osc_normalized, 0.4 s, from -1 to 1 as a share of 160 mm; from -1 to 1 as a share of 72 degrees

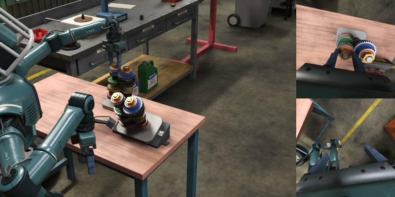R 279 -348 224, -1 0 -100, 0 -100 0, 110. L 560 380 237, 0 0 -100, 55 -83 0, 43. Base. Camera 150 -1395 985, 27 84 -46, 95 -32 -2

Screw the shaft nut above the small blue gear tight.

[0.000, 0.000, 0.000, 0.000, 0.000, 0.000, -1.00, 0.000, 0.000, 0.000, 0.000, -0.001, 0.655, 0.22, 0.000, 0.000, 0.000]
